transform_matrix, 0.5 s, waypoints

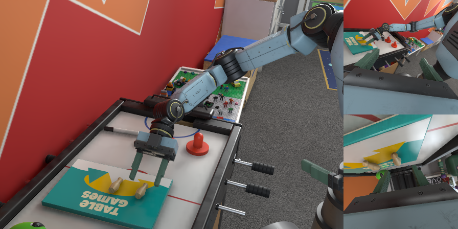R 547 -232 767, 59 60 -55, -71 70 0, 59. L 298 103 999, -5 -97 -25, -99 2 11, 110. Camera 862 499 1416, -40 -77 -49, -90 43 6
right matrix: -0.382 -0.714 0.587 0.547 -0.392 0.700 0.597 -0.232 -0.837 -0.002 -0.547 0.767; gripper: 0.059
left matrix: 0.106 -0.993 -0.048 0.298 -0.254 0.020 -0.967 0.103 0.961 0.115 -0.250 0.999; gripper: 0.110

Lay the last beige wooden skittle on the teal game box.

right matrix: -0.382 -0.715 0.585 0.489 -0.391 0.699 0.599 -0.242 -0.837 0.000 -0.547 0.833; gripper: 0.068
left matrix: 0.106 -0.993 -0.048 0.298 -0.254 0.019 -0.967 0.103 0.961 0.115 -0.250 0.999
